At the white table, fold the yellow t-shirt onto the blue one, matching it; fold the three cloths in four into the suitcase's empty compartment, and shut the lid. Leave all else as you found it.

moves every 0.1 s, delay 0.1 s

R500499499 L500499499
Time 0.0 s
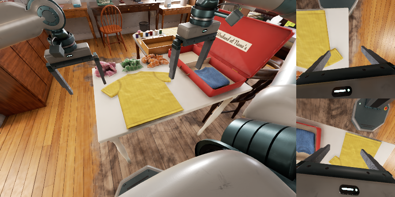C550 R540570345500600500411500454128e622518336 L436586340500600500411500454128e373532283 E472549

B498496498
B494485493
B489471488
B484458483
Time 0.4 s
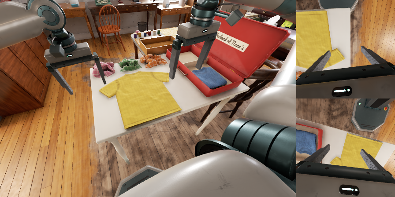C550 R540569345501600500411500454128e622518337 L436586340501600500411501454128e373532283 E472549

B480450479
B479447476
B480449477
B482455480
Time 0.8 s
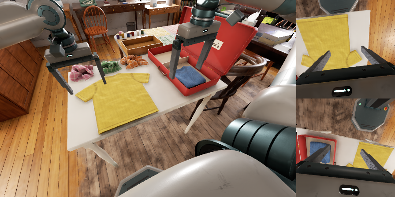C550 R540570345499600500411499454128e622518336 L436585340500600500411500454128e373531283 E472549

L496500498 B486465485
B491478490
R496498498
hold
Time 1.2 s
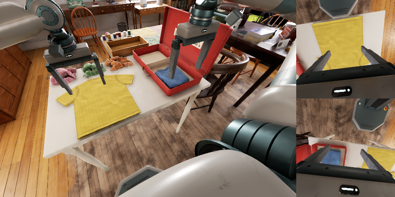C550 R539570345499600500411499454128e620518336 L434585339499600500411499454128e371532283 E472549

hold
hold
hold
hold
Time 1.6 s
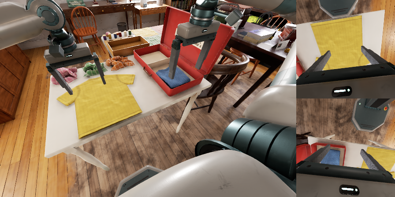C550 R540569345500600500411500454128e623518336 L436586340500600500411500454128e374532283 E472549

hold
hold
hold
hold
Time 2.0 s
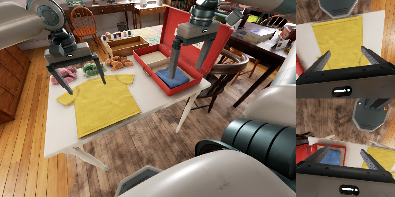C550 R540570345500600500411500454128e622518336 L435586340500600500411500454128e373532283 E472549

hold
E503500
E521499
E551497
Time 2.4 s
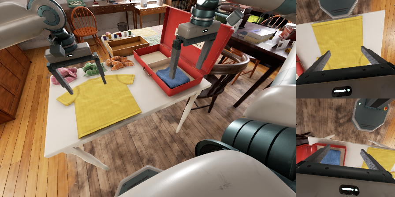C550 R542570344500600500410500456128e625518333 L438586341500600500410500456128e374532286 E474549

E580496
E594495
E586496
E558497
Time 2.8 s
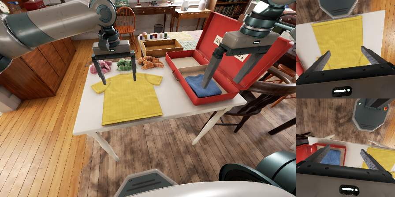C549 R575570326500600500401500485128e650518291 L474586355500600500401500485128e397532322 E491548

hold
hold
hold
hold
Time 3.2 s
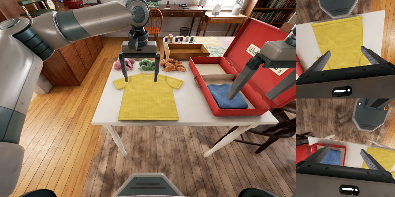C548 R588570314500600500400500500128e657519268 L493586357500600500400500500128e412532336 E500548

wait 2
R492499500 L497499501
R483500501500500500493 L494499504500500500493
R470501502 L490500508
R459503503500500500488 L487500511500500500493
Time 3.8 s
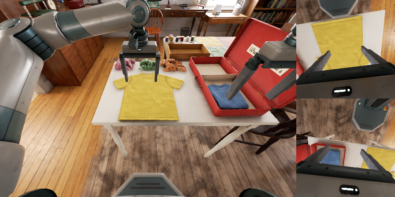C548 R586570314500600500400500500126e656518269 L493586358500600500400500500121e412532336 E500548

R448505504e471471538 L484501514
R441507504500500500494e463468543 L481501516500500500494
R436509505e457468547 L480501518
R435511505500500500493e453471549 L479502518501500500493
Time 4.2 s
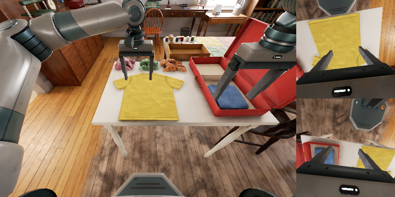C548 R572572316500600500400500500108e648509280 L488587362500600500400500500108e409533335 E500548

R435513505e450475549 L479503518
R435514505501500501494e448478548 L479503518501500500494
R436516505e445482546 L479504518
R436517505500500501494e443486545 L480504517500500500494
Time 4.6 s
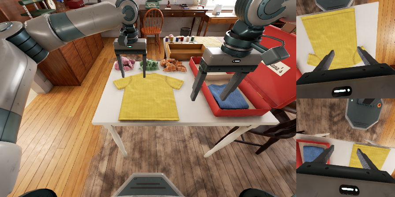C548 R550576318501600500400501500095e629498299 L482588369500600500400500500095e405534334 E500548

R437518505500500501500e441490543 L480505517
R438519505500500501493e440494541 L479506517500500500493
R439520505e439497538 L479506517
R440521505501500501494e439501536 L480507516501500500494
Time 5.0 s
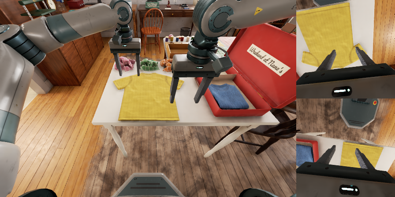C548 R533581320501600500400501500082e614495309 L476589374500600500400500500082e403536333 E500548

R440522505e438504533 L480507516
R441522505500500501493e438506530 L480508516501500500493
R442523505 L480509516
R442524505500500501492 L480510516500500500492
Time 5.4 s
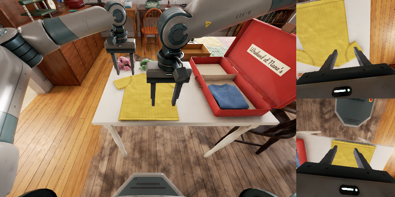C548 R514588322501600500400501500069e594495319 L470592379500600500400500500069e400537332 E500548

R443525505 L480514515
R444527505501500501492e440516520 L480518515500500500492
R445530505e441518517 L480525514
R447533504501500501493 L480530514501500500493
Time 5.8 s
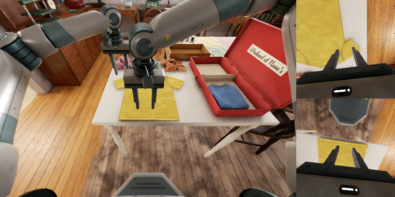C548 R494598324501600499400501500053e570500328 L463597385500600500400500500053e397541331 E500548

R451533504 L482533513
R457531504 L484532512
R466525503 L487528509
R474519502 L491521506
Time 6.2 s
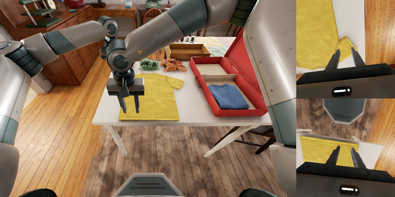C548 R480607325501600500400501500046e558506331 L458606389500600500400500500046e396546331 E500548

R485511501 L494512503
R493505500500499500497 L498505501500500500497
R498501500
R500500499500500500500
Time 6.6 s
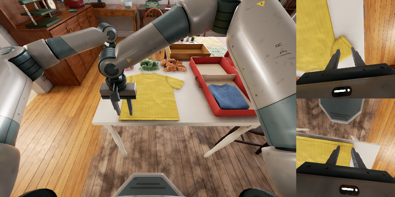C548 R474612326500600500400500500043e551510332 L455612391500600500400500500043e395549331 E500548

hold
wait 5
R502498498 L502498498
hold
hold
